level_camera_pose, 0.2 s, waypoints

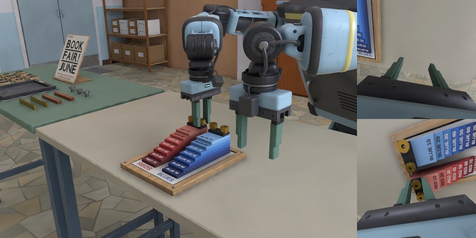R 51 344 948, -1 100 1, -77 0 -64, 27. L 146 298 652, -1 100 0, 68 1 -73, 66. Base. Camera 434, -2 33 94, 100 5 0
R513586487499600501423500436027 L536574413499600500568501427066 B500500500

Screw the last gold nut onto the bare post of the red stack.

R513586487499600501498501400027 L536575413500600501568501426066
